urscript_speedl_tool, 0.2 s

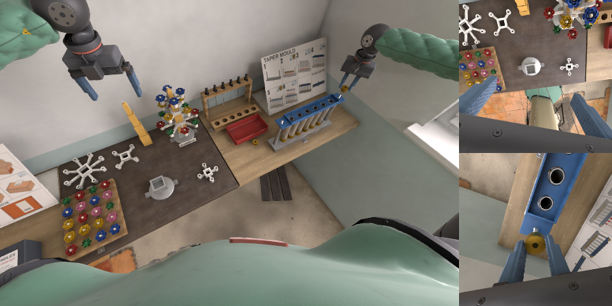R 516 589 707, 0 100 0, -88 0 48, 29. L -312 376 422, 0 100 0, 99 0 12, 110. Base. Camera 840, 0 85 52, 100 0 0

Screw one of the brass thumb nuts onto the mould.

speedl(in_tool([-0.001, 0.001, 0.023, 0.00, 0.00, 0.00]), a=5) # right
rq_move(255) # right
speedl(in_tool([-0.002, 0.000, -0.001, 0.00, 0.00, 0.00]), a=5) # left
rq_move(0) # left
set_base([0.000, 0.000, 0.00])
